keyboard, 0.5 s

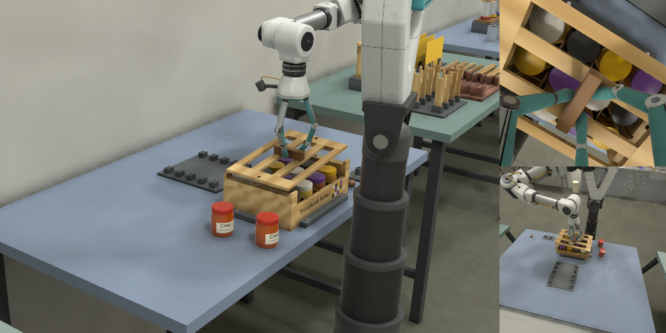R 122 660 1754, 0 100 0, 57 0 82, 25, tips 0 -18 201, 17 9 199, -18 8 199. Base. Camera 800, 1 37 93, 100 -3 0

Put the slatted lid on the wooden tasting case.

> d1 f5 w1 k3 j1 x15
